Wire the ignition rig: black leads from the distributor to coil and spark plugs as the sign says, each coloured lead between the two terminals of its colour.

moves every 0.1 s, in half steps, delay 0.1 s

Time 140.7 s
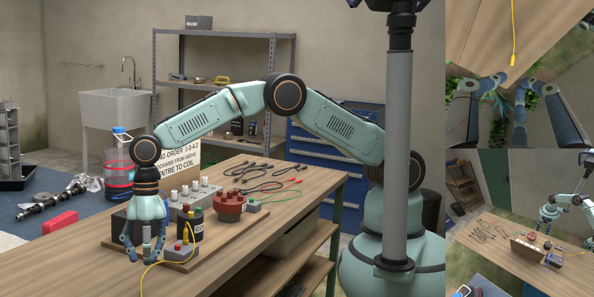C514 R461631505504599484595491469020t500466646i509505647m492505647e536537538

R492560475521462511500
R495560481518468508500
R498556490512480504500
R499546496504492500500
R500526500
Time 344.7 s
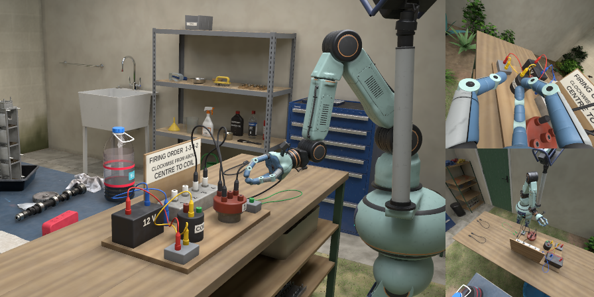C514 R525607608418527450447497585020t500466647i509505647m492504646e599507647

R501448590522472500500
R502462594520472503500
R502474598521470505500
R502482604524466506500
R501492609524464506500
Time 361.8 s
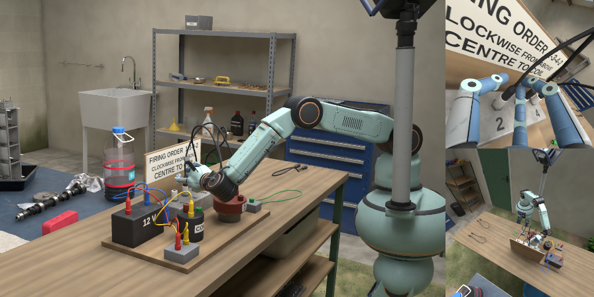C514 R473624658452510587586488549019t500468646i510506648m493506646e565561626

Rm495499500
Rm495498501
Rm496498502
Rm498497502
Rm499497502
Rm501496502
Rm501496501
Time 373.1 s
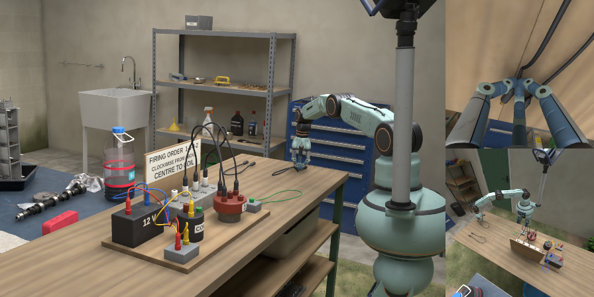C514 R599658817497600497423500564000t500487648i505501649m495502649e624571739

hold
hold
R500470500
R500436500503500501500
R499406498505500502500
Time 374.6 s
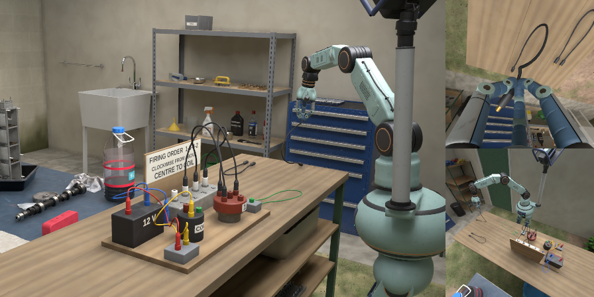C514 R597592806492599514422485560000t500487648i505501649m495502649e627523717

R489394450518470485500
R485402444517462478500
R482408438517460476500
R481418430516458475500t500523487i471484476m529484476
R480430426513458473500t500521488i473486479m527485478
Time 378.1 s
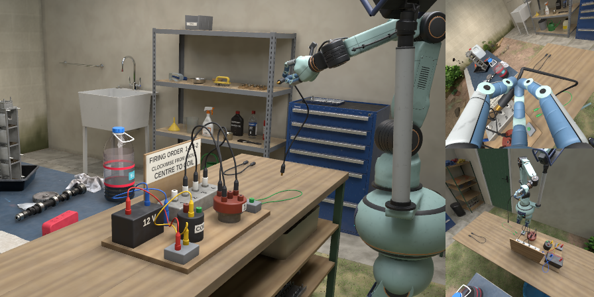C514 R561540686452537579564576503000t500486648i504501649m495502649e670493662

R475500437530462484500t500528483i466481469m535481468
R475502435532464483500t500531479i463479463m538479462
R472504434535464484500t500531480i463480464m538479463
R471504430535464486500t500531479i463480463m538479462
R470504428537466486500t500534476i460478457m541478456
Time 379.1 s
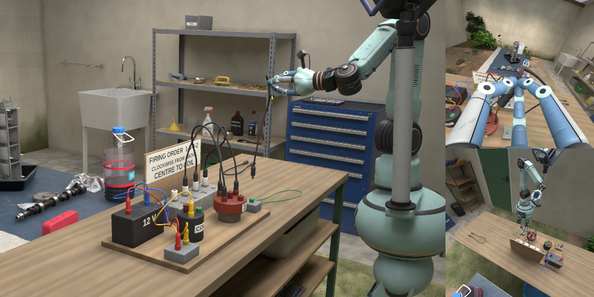C514 R542541646415511552553524581000t500487648i504501648m495501649e655491662

R459508411536474494500
R463506420531478497500
R470504439523484498500
R479504457514488499500
R489502478t500536473i458477452m543477451
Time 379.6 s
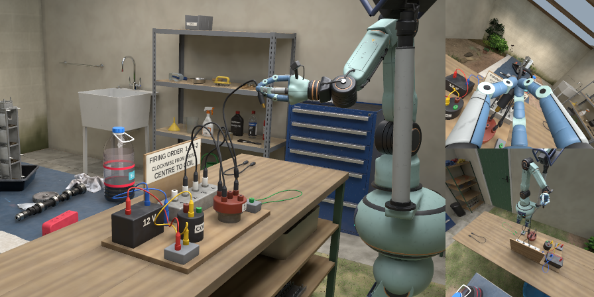C514 R532543624407503537536496593000t500487648i504501648m495501649e642491651

R498500494503498501500t500531479i462479462m538479461
R500500500t500526484i468482472m533483471
R500500500500498500500t500521489i474486480m527486479
Rt500521488
hold
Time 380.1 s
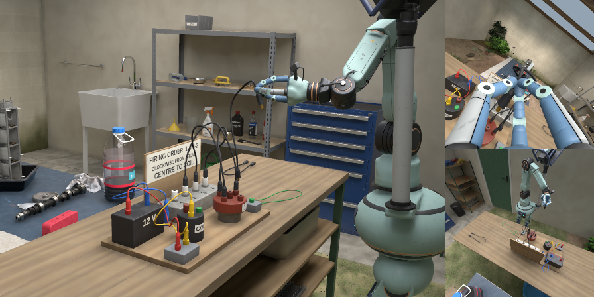C514 R531543622406502534534494594000t500486648i504502648m495501649e640491650

hold
hold
hold
hold
B494501500
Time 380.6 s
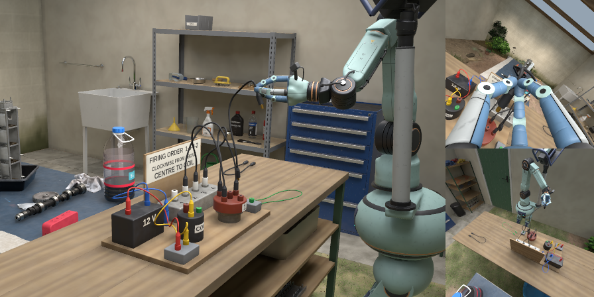C514 R531543622406502534534494594000t500486648i504501648m495501649e640491650

B480502500
B465504500
B457505500
B458504500
B467503500
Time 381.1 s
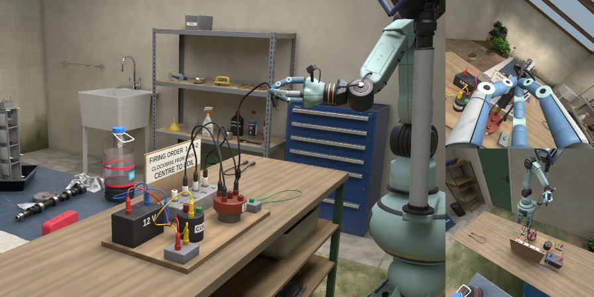C514 R544543613406502534534494594000t500486648i504501648m495501649e650491642

B484502500
B498503500
R490504506 B503508500
B502515500
B499522500
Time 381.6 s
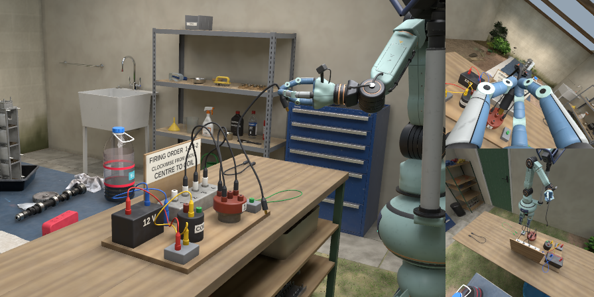C514 R547543609406502534534494594000t500486648i504501648m495502649e657491636

B498528500
B498532501
B499533501
B499533500
B499531500
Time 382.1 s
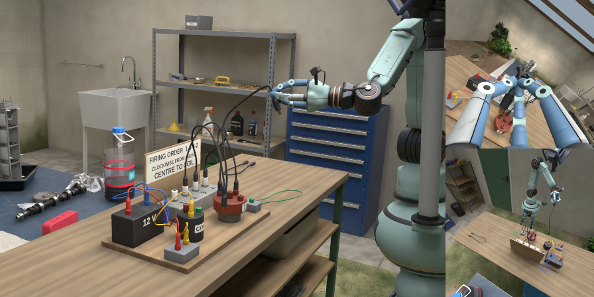C514 R540543593406502534534494594000t500486648i504501648m495502649e650491623

B499528500
B499525501
B499519501
B499512500
hold
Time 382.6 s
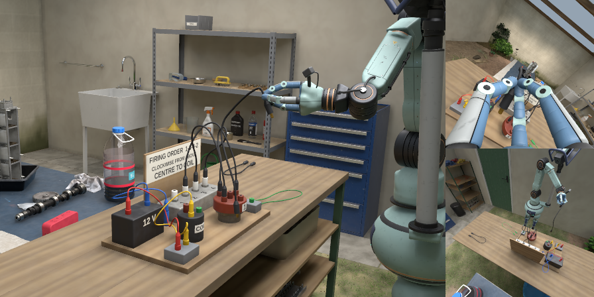C514 R533543580406502534534494594000t500486648i504501648m495502649e643491610

hold
hold
hold
hold
hold
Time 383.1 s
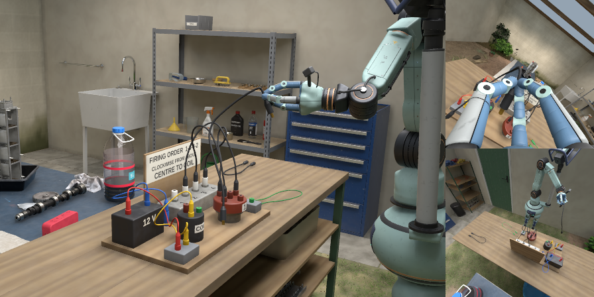C514 R534543581406502534534494594000t500486648i504501648m495502649e643491609

hold
hold
hold
hold
hold
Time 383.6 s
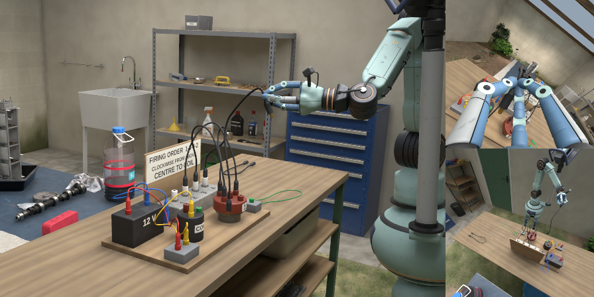C514 R534543581406502534534494594000t500486648i504501648m495502649e643491609

hold
hold
hold
hold
hold
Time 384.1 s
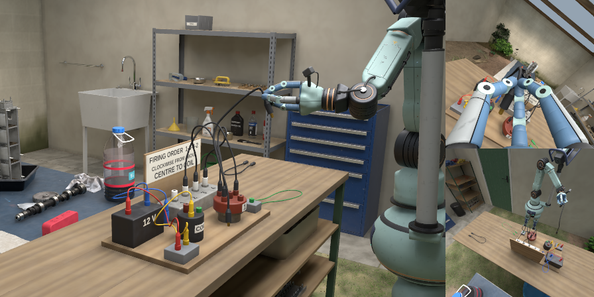C514 R534543581406502534534494594000t500486648i504501648m495502649e643491609

hold
hold
hold
hold
hold
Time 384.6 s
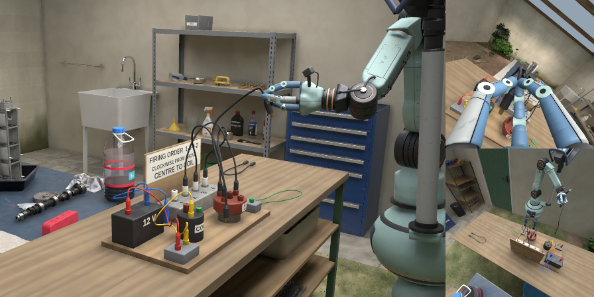C514 R534543581406502534534494594000t500486648i504501648m495502649e643491609

hold
hold
hold
hold
hold
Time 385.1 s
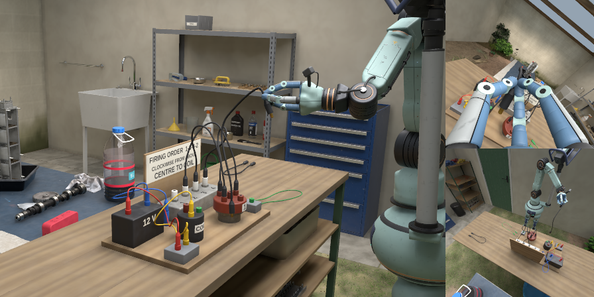C514 R534543581406502534534494594000t500486648i504501648m495502649e643491609

hold
hold
hold
hold
hold
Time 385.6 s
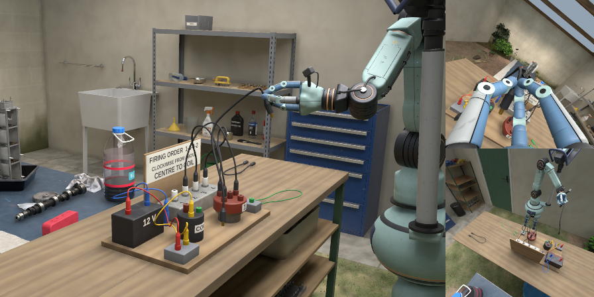C514 R534543581406502534534494594000t500486648i504501648m495502649e643491609

hold
hold
hold
hold
hold
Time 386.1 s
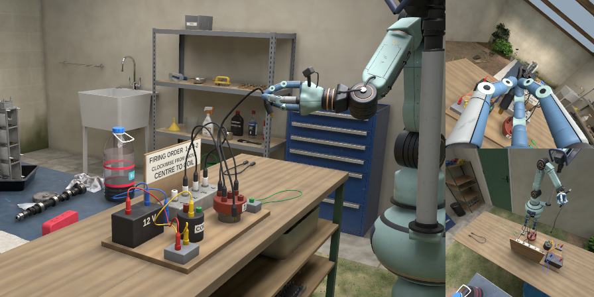C514 R534543581406502534534494594000t500486648i504501649m495502649e643491609

hold
hold
hold
hold
hold
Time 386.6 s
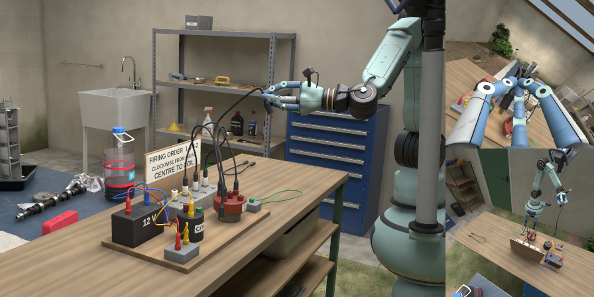C514 R534543581406502534534494594000t500486648i504501649m495502649e643491609

hold
hold
hold
hold
hold
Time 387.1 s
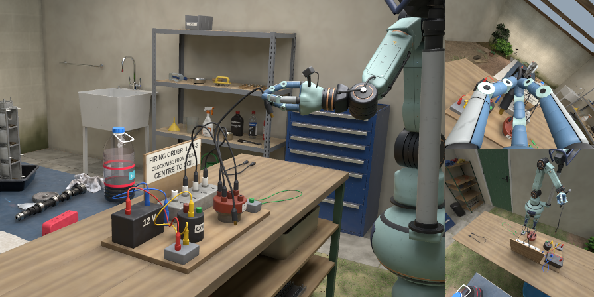C514 R534543581406502534534494594000t500486648i504501649m495502649e643491609

hold
hold
hold
hold
hold
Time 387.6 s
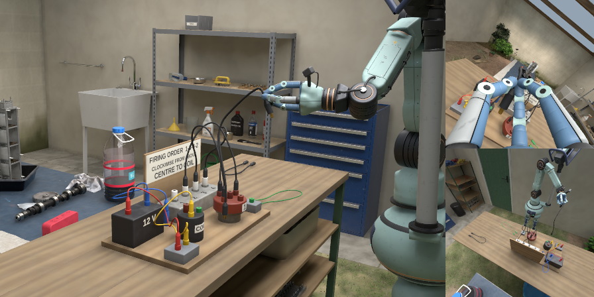C514 R534543581406502534534494594000t500486648i504501649m495502649e643491609

hold
hold
hold
hold
hold
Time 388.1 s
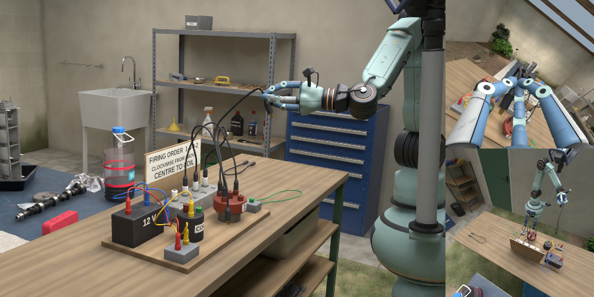C514 R534543581406502534534494594000t500486648i504501649m495502649e643491609

hold
hold
hold
hold
hold
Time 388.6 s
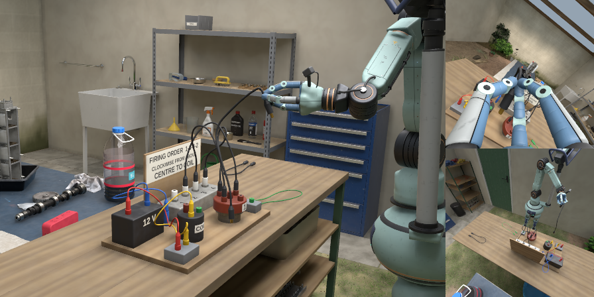C514 R534543581406502534534494594000t500486648i504501649m495502649e643491609

hold
hold
hold
hold
hold
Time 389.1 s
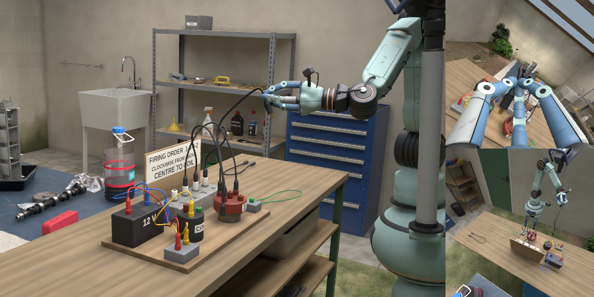C514 R534543581406502534534494594000t500486648i504501649m495502649e643491609

hold
hold
hold
hold
hold
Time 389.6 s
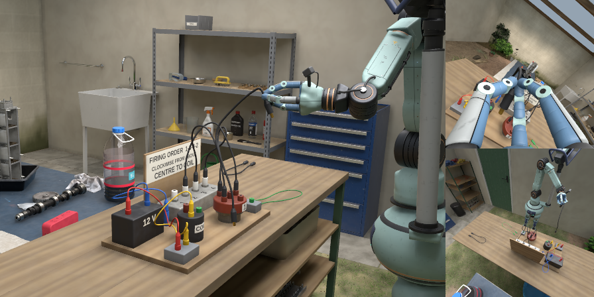C514 R534543581406502534534494594000t500486648i504501649m495502649e643491609

hold
hold
hold
hold
hold
